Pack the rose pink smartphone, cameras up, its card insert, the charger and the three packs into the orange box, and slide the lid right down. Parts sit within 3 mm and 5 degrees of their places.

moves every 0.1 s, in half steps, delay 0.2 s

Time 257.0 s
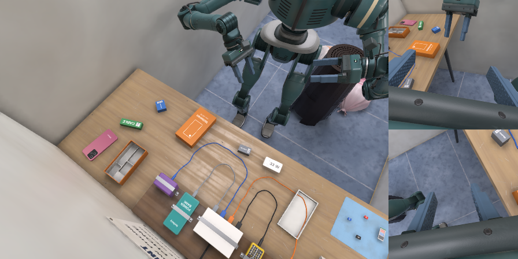C564 R538679388540579453424500435053e479670469 L587651374411536527540534585110e671693383

B550504543
B556505548
B559505551
B560505552
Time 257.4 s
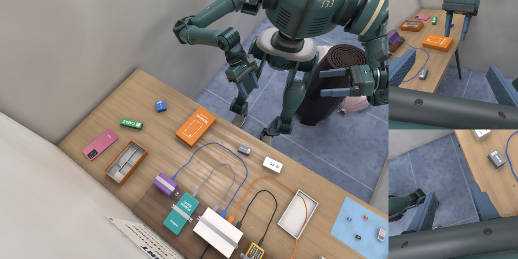C564 R542679362545579458432500426053e474670431 L593651354408536516529534589110e676693372

B558505551
B551505545
B542504538
B531502528
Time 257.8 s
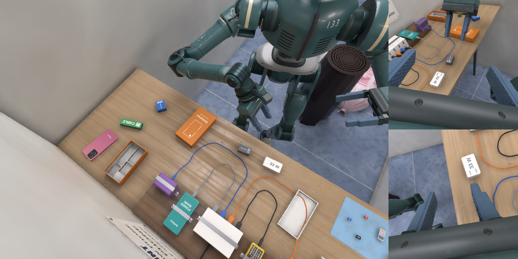C564 R550679332551579465443500418053e473670397 L602651331407536504517534593110e681693362

B519501516
hold
hold
hold
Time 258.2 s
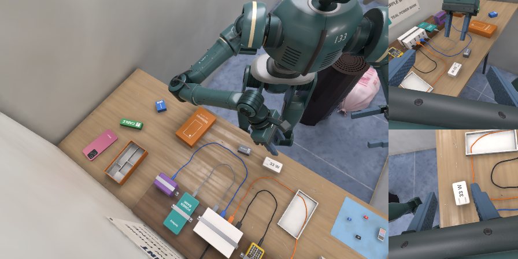C564 R558679314554579470451500413053e475670371 L610651317407536495508534594110e685693355

hold
hold
hold
R500500500
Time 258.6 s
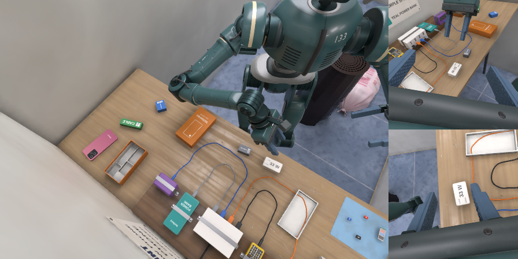C564 R558679315554579470451500413053e475670372 L609651318407536495508534594110e685693356

hold
hold
hold
R502514499
R503530497
